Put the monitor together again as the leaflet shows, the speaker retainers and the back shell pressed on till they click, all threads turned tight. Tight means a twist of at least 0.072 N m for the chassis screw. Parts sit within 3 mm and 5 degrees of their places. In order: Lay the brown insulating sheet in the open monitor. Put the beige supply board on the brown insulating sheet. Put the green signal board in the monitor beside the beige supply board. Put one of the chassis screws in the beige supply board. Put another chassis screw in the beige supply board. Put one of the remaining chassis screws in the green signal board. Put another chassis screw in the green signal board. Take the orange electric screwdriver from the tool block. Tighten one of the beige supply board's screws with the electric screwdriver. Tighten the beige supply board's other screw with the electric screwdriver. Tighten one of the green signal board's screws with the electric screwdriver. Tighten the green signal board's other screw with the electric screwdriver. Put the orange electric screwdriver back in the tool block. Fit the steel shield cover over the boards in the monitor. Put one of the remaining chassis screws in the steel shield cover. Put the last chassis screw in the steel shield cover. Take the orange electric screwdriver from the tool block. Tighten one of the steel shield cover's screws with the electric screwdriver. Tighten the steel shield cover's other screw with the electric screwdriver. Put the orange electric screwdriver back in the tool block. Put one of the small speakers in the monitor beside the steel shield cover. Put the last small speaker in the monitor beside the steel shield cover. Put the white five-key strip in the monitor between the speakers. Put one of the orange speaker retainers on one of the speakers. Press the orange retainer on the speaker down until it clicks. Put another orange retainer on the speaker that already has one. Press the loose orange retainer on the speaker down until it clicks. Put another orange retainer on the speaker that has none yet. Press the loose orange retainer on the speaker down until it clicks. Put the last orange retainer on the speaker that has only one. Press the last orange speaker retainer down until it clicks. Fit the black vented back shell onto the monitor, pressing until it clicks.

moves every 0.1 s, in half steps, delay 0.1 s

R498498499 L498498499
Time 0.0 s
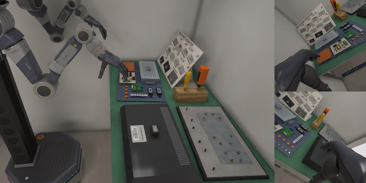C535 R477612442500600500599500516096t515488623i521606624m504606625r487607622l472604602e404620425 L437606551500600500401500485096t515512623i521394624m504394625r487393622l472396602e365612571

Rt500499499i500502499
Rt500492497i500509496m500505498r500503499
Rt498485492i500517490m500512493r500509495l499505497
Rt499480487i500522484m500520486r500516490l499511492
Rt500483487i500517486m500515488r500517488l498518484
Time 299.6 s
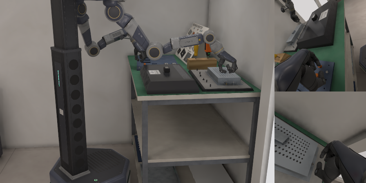C518 R630614686500600500600500493005t518533606i518561608m507543574r490540566l478539560e529582694 L509621800500600500436500577006t517468607i518438608m506457574r490460566l479461559e427597803

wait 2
L498516499
L499532498502500499500
L499542498
L499542498
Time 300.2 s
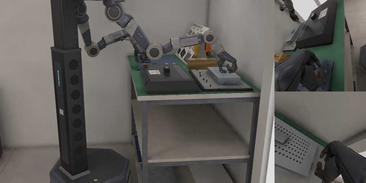C518 R630614686500600500600500493005t518533606i518561608m507543574r490540566l478539560e529582694 L509624800500600500436500577006t517468607i518438608m506457574r490460566l479461559e426598802

L498532499
L498520499
L498510501
hold
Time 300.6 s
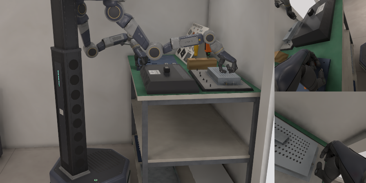C518 R630614686500600500600500493005t518533606i518561608m507543574r490540566l478539560e529582694 L510631799500600501436500577006t517468607i518438608m506457574r490460566l479461559e425599800

hold
Lt500496500i500504500
Li500505500
hold
Lt501498500i501505500
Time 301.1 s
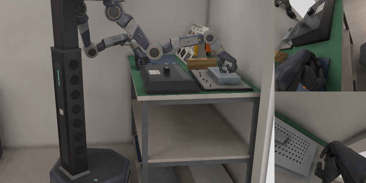C518 R630614686500600500600500493005t518533606i518561608m507543574r490540566l478539560e529582694 L510632799500600501436500577002t517465607i518440608m506457574r490460566l479461559e425599800

Li501505500
Lt500498500i500505500
Lt500501499i500501499
Lt500498497i500502497m500500498r500500498l500500499
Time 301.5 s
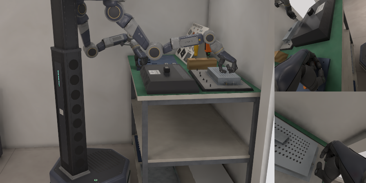C518 R630614686500600500600500493005t518533606i518561608m507543574r490540566l478539560e529582694 L510631799500600501436500577000t518464607i519445609m506457574r490460566l479461559e425599800

Li501503497m500500497r500500497l500500497
Lt501496498i501504499m500500497
Li501504499m500500497r500500497
Lm500500497r500500497l501499498
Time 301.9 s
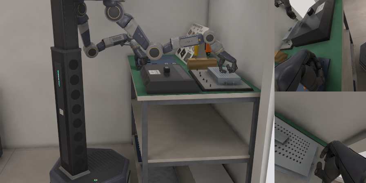C518 R630614686500600500600500493005t518533606i518561608m507543574r490540566l478539560e529582694 L510632800500600501436500577000t518464606i519445607m506457571r490460563l478460557e425599800

Lm500500497l501499498
Lt500495498m500500497r500500497l501499498
L496494499m500500497l500500498
L496486499
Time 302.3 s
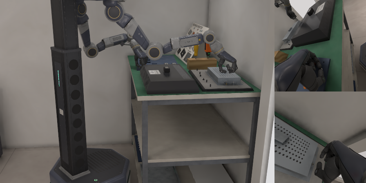C518 R630614686500600500600500493005t518533606i518561608m507543574r490540566l478539560e529582694 L510631799500600501436500577000t518464606i519445608m506457568r490460560l479459554e425599800

L498476499m500500497r500499497l500500498
L498474501
L498482501
Lm500499499r500499499l500499499
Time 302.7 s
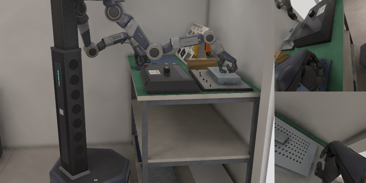C518 R630614686500600500600500493005t518533606i518561608m507543574r490540566l478539560e529582694 L509627799500600501436500577000t518464606i519445608m507457564r490459557l479459552e425598801

L498498499
hold
Lt501496498m500499499r499499499
hold
L498496501
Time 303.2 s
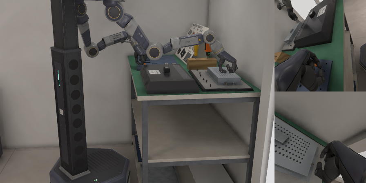C518 R630614686500600500600500493005t518533606i518561608m507543574r490540566l478539560e529582694 L510627799500600501436500577000t518464606i519445608m506456563r490458556l478458551e426598801

L494484505500498500500i500505497
L490470512498494499500
L478456531498482499500
L464448550500472500500
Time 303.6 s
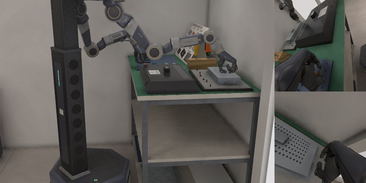C518 R630614686500600500600500493005t518533606i518561608m507543574r490540566l478539560e529582694 L509623800500600500434500576000t518464606i519445608m506455562r489458556l478458551e426598802

L457446562500466500500
L453446567500462500500
L452454569500462500500
L451462573500462500500
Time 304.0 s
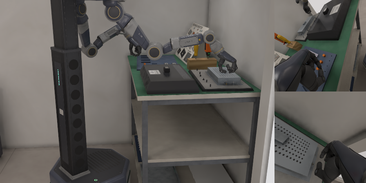C518 R630614686500600500600500493005t518533606i518561608m507543574r490540566l478539560e529582694 L501612813501600500418501557000t518464606i519445608m506455562r489458556l478458551e422599802

L448472577499462502500e482498511
L448480578499464502500
L447488580500464500500
L445494582500462500500
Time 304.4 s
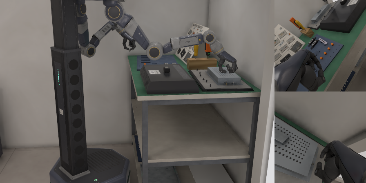C518 R630614686500600500600500493005t518533606i518561608m507543574r490540566l478539560e529581694 L490605830500600500405500532000t518464606i519445608m506455562r489458556l478458551e418599803

L444498584500462500500
L444500584502462501500
L444500584502462501500
L445498582500462500500
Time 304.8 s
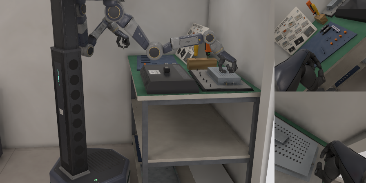C518 R630614686500600500600500493005t518533606i518561608m507543574r490540566l478539560e529582694 L479605848501600500400501503000t518464606i519445608m506455562r489458556l478458551e415599803

L448498578500464500500
L451500573500468500500
L463500556500476500500
L473500536502484501500
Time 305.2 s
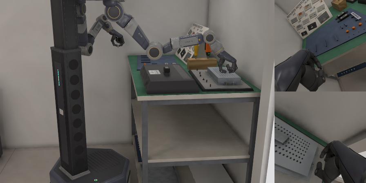C518 R630614686500600500600500493005t518533606i518561608m507543574r490540566l478539560e529582694 L468605865501600500403501477000t518464606i519445608m506455562r489458556l478458551e413598807

L487498517502492501500
hold
hold
hold
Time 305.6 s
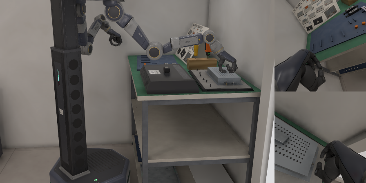C518 R630614686500600500600500493005t518533606i518561608m507543574r490540566l478539560e529582694 L464605870501600500405501469000t518464606i519445608m506455562r489458556l478458551e413597808

hold
hold
L497500497
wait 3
B500500498
